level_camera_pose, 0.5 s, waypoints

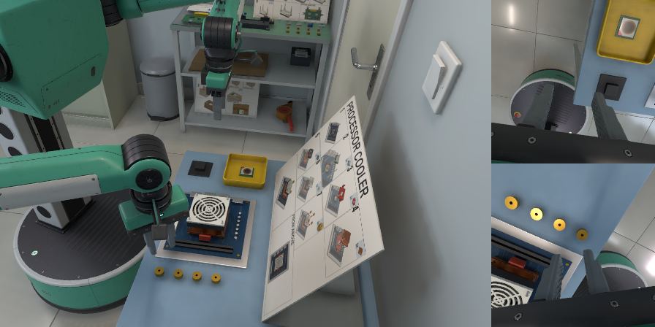R -140 589 433, 1 100 0, -87 1 -49, 27. L -48 536 835, -1 100 -1, -12 -1 -99, 48. Camera 675, 3 66 76, 100 -4 0
R465647358501600500413501451027 L488634459499600499488499401048

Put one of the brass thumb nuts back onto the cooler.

R463662355500600500429500430026
